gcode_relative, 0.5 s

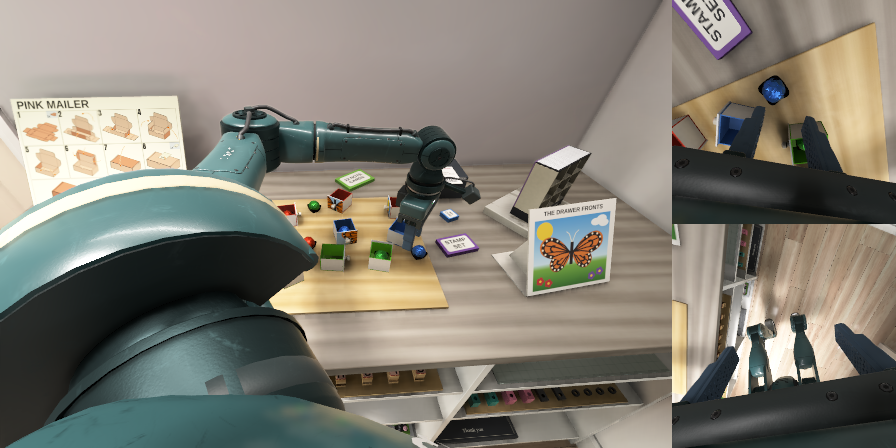R 403 -106 351, 0 0 -100, 0 -100 0, 110. L 469 365 72, 0 0 -100, -91 -41 0, 43. Base. Head 57 40. Camera 76 71 504, 42 64 -65, 84 -55 0

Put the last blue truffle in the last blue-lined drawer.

T2 G91 G1 X11.3 Y-3.9 Z0.0 A-0.1 B0.0 C-20.0 S43.3
